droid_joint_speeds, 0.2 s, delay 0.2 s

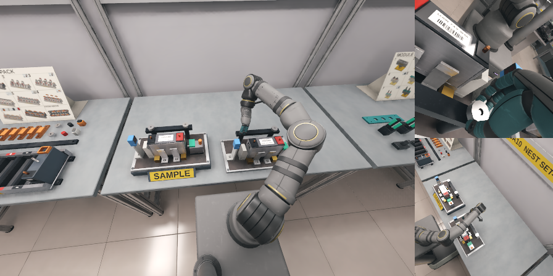R joints 51 61 76 73 -33 115 -137, 433 -65 118, -1 2 -100, -93 37 2, 22, tips 13 21 104, 18 57 105, 3 55 105. Torso joints 518. Base. Head -6 53. Camera 14 151 633, 60 -6 -80, -10 -100 0

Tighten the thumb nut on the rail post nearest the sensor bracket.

[0.65, -0.32, -0.09, 0.50, 0.75, -1.03, 1.29, 0.91, 0.000, 0.000, 0.000, 0.000, 0.000, 0.000, 0.000, 0.000, 0.000, 0.000, 0.000, 0.000, 0.00, 0.00, 0.00]
